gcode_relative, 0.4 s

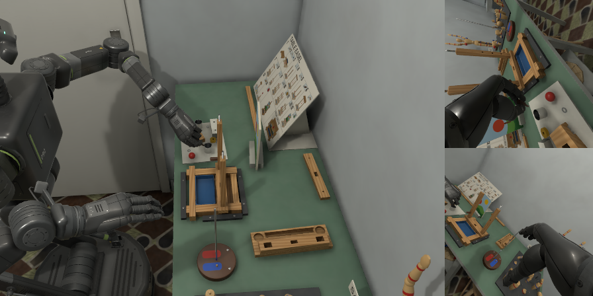R 370 -317 314, 38 18 -91, 82 38 42, 96, tips 15 -12 123, 21 106 124, 4 106 125, -13 107 122, -28 104 102. L 511 162 97, 57 22 -79, -26 96 7, 3, tips 14 -38 124, 24 -56 126, 6 -55 125, -10 -42 58, -22 -41 53. Base. Camera 535 -809 1021, 5 71 -71, 100 -7 0

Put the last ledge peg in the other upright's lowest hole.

T1 G91 G1 X0.1 Y-0.3 Z-0.1
T2 G91 G1 X-5.4 Y-80.6 Z-13.0 A8.3 B-11.4 C-8.6 S0.3
T2 M100 (thumb) 1.0 -0.2 0.2
